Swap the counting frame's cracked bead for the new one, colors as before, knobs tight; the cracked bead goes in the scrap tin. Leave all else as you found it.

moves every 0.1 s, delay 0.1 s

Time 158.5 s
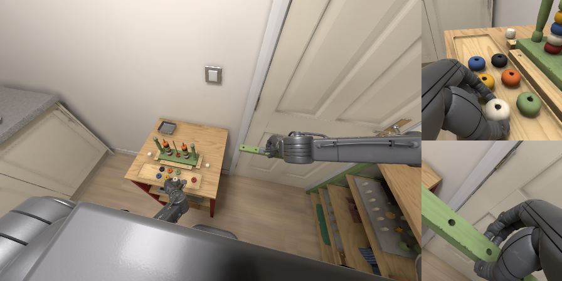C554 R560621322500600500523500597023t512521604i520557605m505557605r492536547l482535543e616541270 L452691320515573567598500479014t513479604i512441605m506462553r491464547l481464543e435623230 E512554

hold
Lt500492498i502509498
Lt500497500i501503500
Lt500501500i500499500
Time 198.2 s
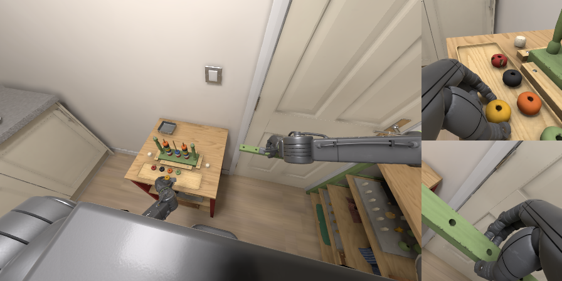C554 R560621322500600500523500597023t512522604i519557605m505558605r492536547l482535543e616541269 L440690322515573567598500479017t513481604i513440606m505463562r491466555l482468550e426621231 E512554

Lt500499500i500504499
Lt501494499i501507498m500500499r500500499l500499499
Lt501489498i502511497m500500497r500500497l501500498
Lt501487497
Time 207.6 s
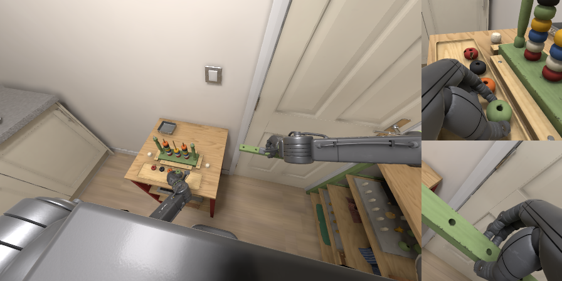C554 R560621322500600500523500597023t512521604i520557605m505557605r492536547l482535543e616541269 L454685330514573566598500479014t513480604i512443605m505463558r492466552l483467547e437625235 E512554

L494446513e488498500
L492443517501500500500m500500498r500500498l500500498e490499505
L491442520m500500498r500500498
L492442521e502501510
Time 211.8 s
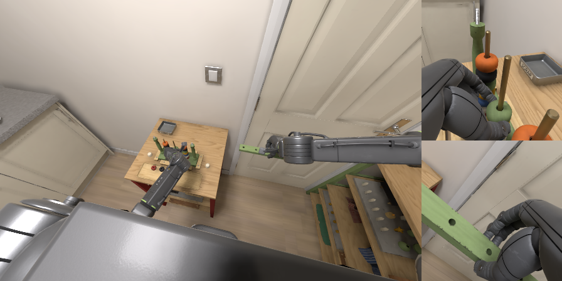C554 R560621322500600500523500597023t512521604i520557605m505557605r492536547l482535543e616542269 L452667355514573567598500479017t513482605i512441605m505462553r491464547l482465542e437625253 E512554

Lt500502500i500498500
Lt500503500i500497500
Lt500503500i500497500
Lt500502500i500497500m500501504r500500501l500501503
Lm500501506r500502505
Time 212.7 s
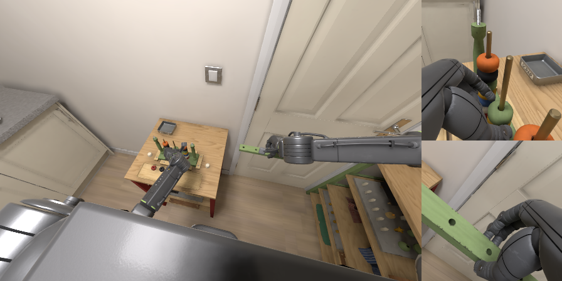C554 R560621322500600500523500597023t512521604i520557605m505557605r492536547l482535543e616541269 L451666353514573567598500479022t513485605i512437605m505464561r491466552l481467547e436625250 E512554

Rt501515496 L483503459r500501503
L473513456e476493463
L465524460l501500501e474490468
L461533465l501500501e475489474
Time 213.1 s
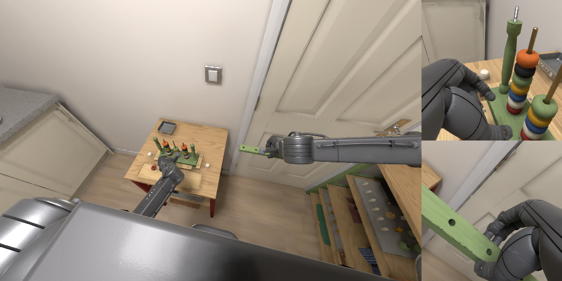C554 R560621322500600500523500597023t512521604i520557605m505557605r492536547l482535543e616541270 L443670339514573567598500479022t513485605i512437605m505464562r491467555l482467548e429623238 E512554

L459536469500500501500r500500501l500500501
L463533473l500500502
L471526477
L481517484
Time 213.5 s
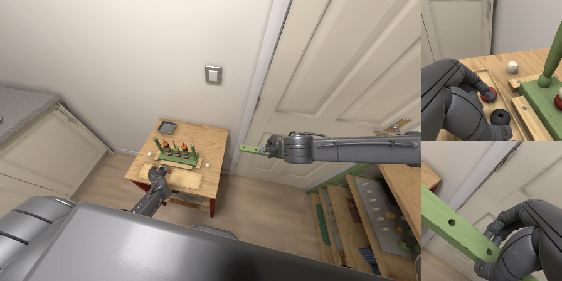C554 R560621322500600500523500597023t512521604i520557605m505557605r492536547l482535543e616541269 L430682329514573567598500479022t513485605i512437605m505464562r491467556l482467550e423620231 E512554

hold
hold
hold
hold
hold
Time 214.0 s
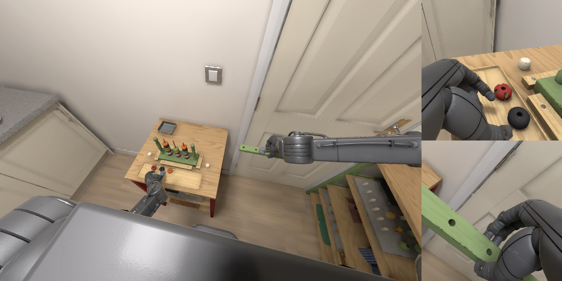C554 R560621322500600500523500597023t512521604i520557605m505557605r492536547l482535543e616541269 L428684327514573567598501479022t513485605i512437605m505464562r491467556l482467550e422619230 E512554

L501504505
L503509510
L504513515
L504513516
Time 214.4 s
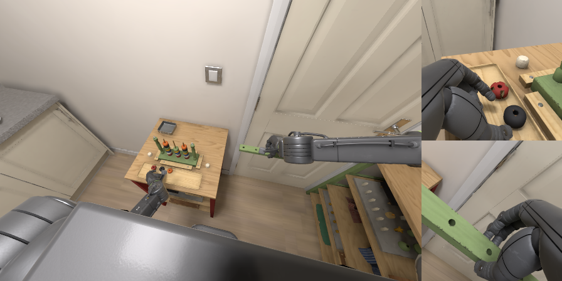C554 R560621322500600500523500597023t512521604i520557605m505557605r492536547l482535543e616541270 L429687331514573567598501479022t513485605i512437605m505464562r491467556l482467550e424621234 E512554

L503512514500500499500
L503510511
L502506506
hold
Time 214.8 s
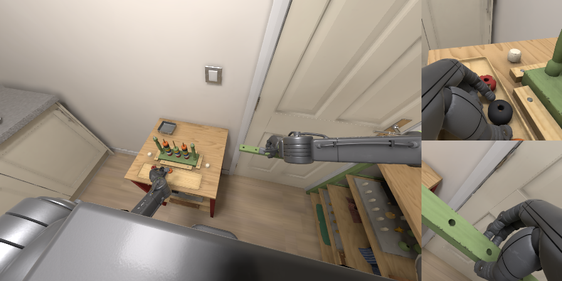C554 R560621322500600500523500597023t512521604i520557605m505557605r492536547l482535543e616541269 L430690335514573567598500479022t513485605i512437605m505464562r491467556l482467550e427623238 E512554

hold
L499500499
hold
Lt500497500i500504500
Lt500495500i500506500
Lt500495500
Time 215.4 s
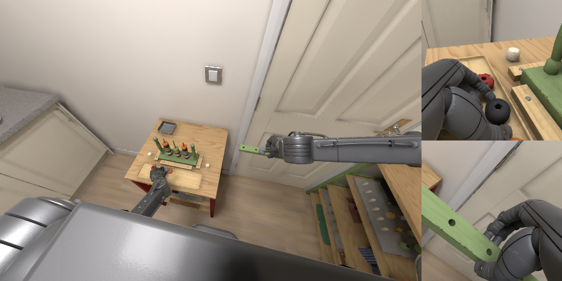C554 R560621322500600500523500597023t512521604i520557605m505557605r492536547l482535543e616541269 L430691335514573567598500479019t513483605i512439606m505464562r491467556l482467550e427623239 E512554

Lt500495500i500506500
Lt500499500i500503500
Lt500494499i501507498m500500499r500499499l500500499
Lt501490498i502511497m500500497r500500497l501500498
Lt501488497i502512497
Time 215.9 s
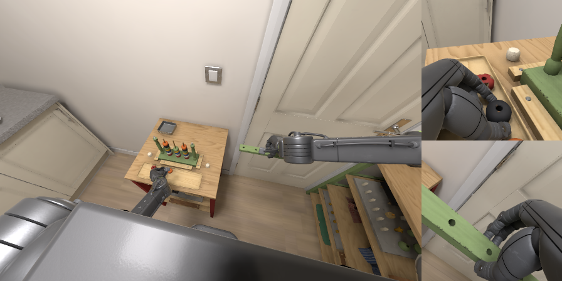C554 R560621322500600500523500597023t512521604i520557605m505557605r492536547l482535543e616541269 L430691335514573567598500479015t513481605i513443605m505464561r491466555l482467549e427623239 E512554

L500497499t501486497i502513497m500500497l501500498
L500487499t501487497m500500497r500500498l501500498e493497498
L501475499r500500498e489496494
L507460502m500500497r500500498l500500498e489495492
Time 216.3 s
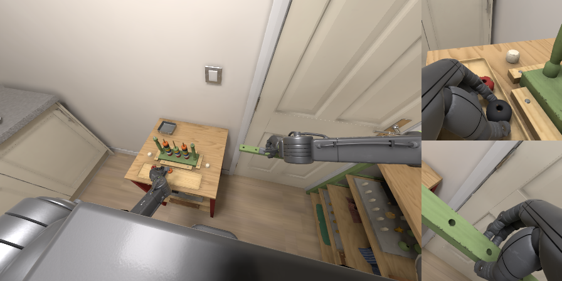C554 R560621322500600500523500597023t512521604i520557605m505558605r492536547l482535543e616542269 L430687335514573567598500479014t513480605i513443606m505464557r492467552l483467547e425622237 E512554

L514451504e493497494
L522445507m500500497r500500498l500500498e498499498
L527444509e504502503
L530444510
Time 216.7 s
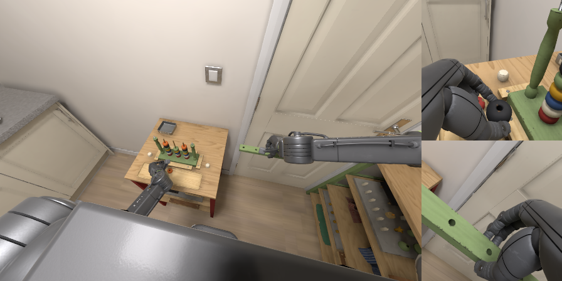C554 R560621322500600500523500597023t512521604i520557605m505557605r492536547l482535543e616541270 L437669337514573567598500479014t513480605i513443606m505464554r492467550l482467545e424621236 E512554

L531444511m500499499r500499498l500499499e527510506
L530446515e539513509
L528449519e542512516
L521460523
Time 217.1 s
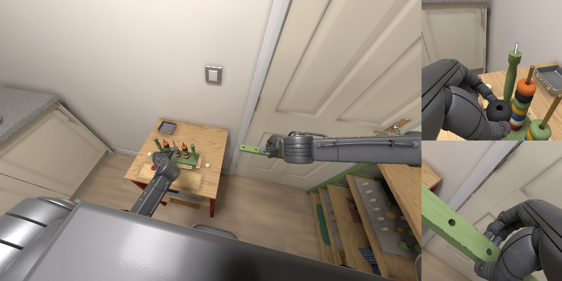C554 R560621322500600500523500597023t512521604i520557605m505557605r492536547l482535543e616541269 L447650342515573566598500479015t513480605i513443606m505463553r492466548l482466544e434625239 E512554

L514471524r500499499l500499499
L507484517
hold
L500498501
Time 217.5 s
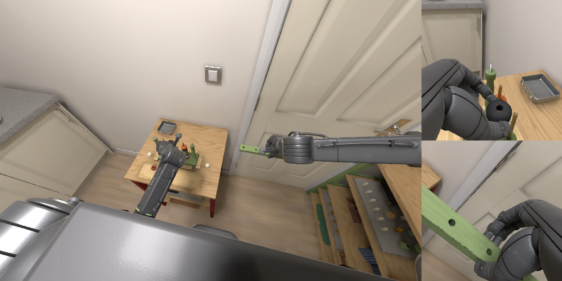C554 R560621322500600500523500597023t512521604i520557605m505557605r492536547l482535543e616541269 L451643349514573566598500479015t513480605i513443606m505463553r492465547l482465543e439626246 E512554

hold
Lt502487497r500499500
Rt503515497 L499500500
L500500505500500501500
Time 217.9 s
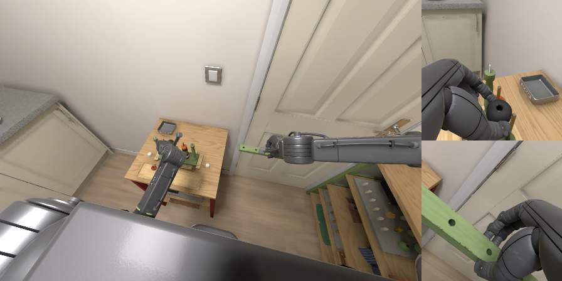C554 R560621322500600500523500597023t512521604i520557605m505557605r492536547l482535543e616541269 L451642349515573567598500479015t513480605i513443606m505463553r492465547l482465543e440626246 E512554

L501500511
L502499515
L502500515
L501502510
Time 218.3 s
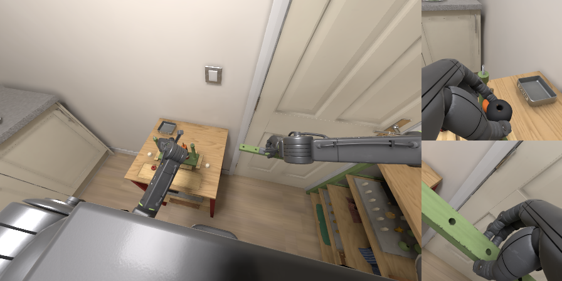C554 R560621322500600500523500597023t513521605i520557605m505557605r492536547l482535543e616541269 L452643354514573567598501479015t513480605i513443606m505463553r492464547l482465543e441626250 E512554

Rt501515496i499491498 L500505504
L499507500
L499508499
L499509499
